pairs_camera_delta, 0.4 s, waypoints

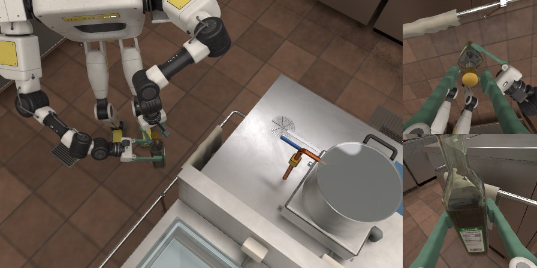R -191 73 1703, 93 4 35, 14 87 -47, 60. L -188 6 1577, -3 47 88, -87 43 -25, 45. Camera 2390, 2 -47 -88

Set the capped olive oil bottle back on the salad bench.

R: position x=+0 y=-1 z=-1 grip=-9 | L: position x=+0 y=+1 z=+5 rotation rx=+0.1 ry=-1.9 rz=-3.5
